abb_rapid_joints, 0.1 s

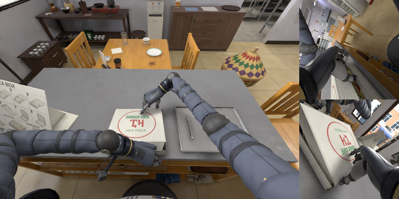R joints 52 3 -42 46 88 -94 -95, 525 23 63, -16 25 -95, -52 80 30, 67, tips 15 -12 123, 15 96 126, 6 44 74, -10 40 66, -21 39 59. L joints 45 47 -87 135 51 -43 -33, 269 6 78, 28 -24 -93, 39 91 -12, 51, tips 16 -2 124, 15 -92 125, 6 -43 74, -10 -40 66, -21 -39 59. Torso joints 793. Base. Camera 127 3 640, 64 2 -77, 4 -100 0
T_ROB_R: MoveAbsJ [52.2,3.1,-42.2,45.8,87.8,-94.3,-95.2], vmax, fine, tool0;
T_ROB_R: g_MoveTo 66.8;
T_ROB_R: Set_thumb [14.6,-12.1,122.7];
T_ROB_R: Set_index [15.4,95.8,126.1];
T_ROB_R: Set_middle [6.4,43.7,74.1];
T_ROB_R: Set_ring [-10.1,40.3,66.1];
T_ROB_R: Set_little [-21.0,39.1,59.3];
T_ROB_L: MoveAbsJ [45.0,46.9,-87.3,135.3,50.9,-42.5,-33.4], vmax, fine, tool0;
T_ROB_L: g_MoveTo 51.0;
T_ROB_L: Set_thumb [16.2,-1.7,124.3];
T_ROB_L: Set_index [15.1,-92.1,125.5];
T_ROB_L: Set_middle [6.3,-43.4,74.1];
T_ROB_L: Set_ring [-10.0,-40.0,66.2];
T_ROB_L: Set_little [-21.4,-38.7,59.2];
Set_torso [793.0];
Set_base [0.0,0.0,0.0];

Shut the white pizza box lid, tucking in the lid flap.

T_ROB_R: MoveAbsJ [52.2,3.0,-42.6,46.0,87.2,-94.1,-94.7], vmax, fine, tool0;
T_ROB_R: g_MoveTo 66.4;
T_ROB_R: Set_thumb [14.8,-12.0,122.7];
T_ROB_R: Set_index [16.3,94.6,126.4];
T_ROB_R: Set_middle [6.4,43.7,74.2];
T_ROB_R: Set_ring [-10.1,40.3,66.2];
T_ROB_R: Set_little [-20.8,38.6,59.5];
T_ROB_L: MoveAbsJ [46.7,47.0,-87.4,133.0,54.7,-40.8,-36.3], vmax, fine, tool0;
T_ROB_L: g_MoveTo 51.2;
T_ROB_L: Set_thumb [14.6,-1.6,125.0];
T_ROB_L: Set_ring [-10.1,-40.1,66.3];
T_ROB_L: Set_little [-20.6,-38.6,58.9];
